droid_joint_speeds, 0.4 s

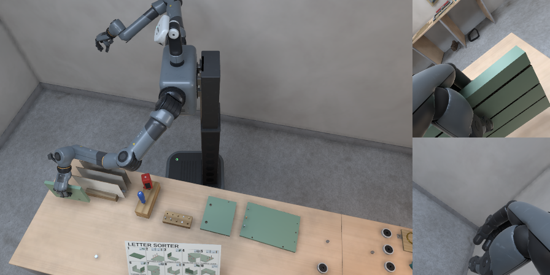R joints 19 108 -39 123 46 -40 76, 554 -422 337, 13 -3 -99, 96 -26 13, 18, tips 17 30 124, 25 64 125, 6 64 125, -13 40 67. L joints 42 56 -56 76 35 -84 111, 630 459 166, 1 0 -100, -20 -98 0, 9, tips 17 -31 123, 24 -57 125, 6 -57 125, -13 -57 121. Torso joints 755. Base. Camera -92 1125 1638, 0 -56 -83, -100 0 0

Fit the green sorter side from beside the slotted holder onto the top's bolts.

[0.00, 0.01, 0.00, 0.00, 0.00, 0.01, 0.01, 0.82, 0.000, 0.000, 0.000, 0.000, 0.000, 0.000, 0.000, 0.000, 0.000, 0.000, 0.000, 0.000, 0.03, 0.13, -0.15, 0.22, -0.07, 0.64, -0.75, 1.00, 0.000, 0.000, 0.000, 0.000, 0.000, 0.000, 0.000, 0.000, 0.000, 0.000, 0.000, 0.000, 0.000, 0.000, 0.000, 0.000]
